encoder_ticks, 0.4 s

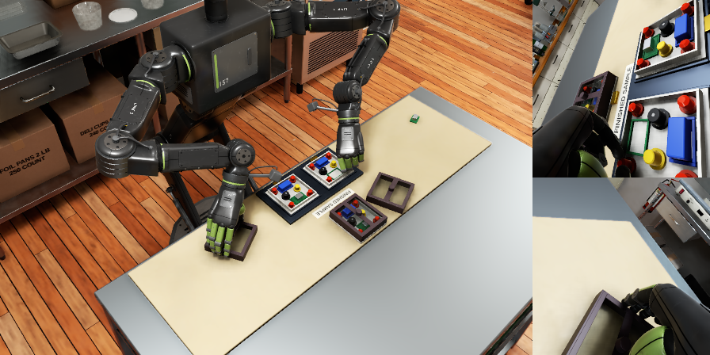R joints 88 54 -100 119 -126 102 -55, 447 -295 38, -1 0 -100, 50 -87 0, 96, tips 14 -13 123, 21 106 124, 4 106 125, -13 106 122, -28 100 105. L joints 100 45 -116 118 53 -42 38, 470 110 37, 17 11 -98, -64 76 -2, 2, tips 17 -34 107, 19 -56 108, 7 -45 64, -10 -42 57, -21 -41 52. Torso joints 439. Base. Camera 1146 -780 1122, -53 45 -72, 65 76 0
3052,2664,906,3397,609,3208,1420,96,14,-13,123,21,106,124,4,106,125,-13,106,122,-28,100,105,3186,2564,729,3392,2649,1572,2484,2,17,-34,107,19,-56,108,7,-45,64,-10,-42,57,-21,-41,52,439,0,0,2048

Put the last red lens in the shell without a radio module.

3052,2664,906,3397,608,3208,1420,89,14,-6,125,22,103,125,3,103,126,-12,104,122,-29,100,105,3198,2580,711,3327,2872,1672,2339,0,17,-37,105,19,-52,106,7,-45,64,-10,-43,57,-21,-40,53,439,0,0,2048
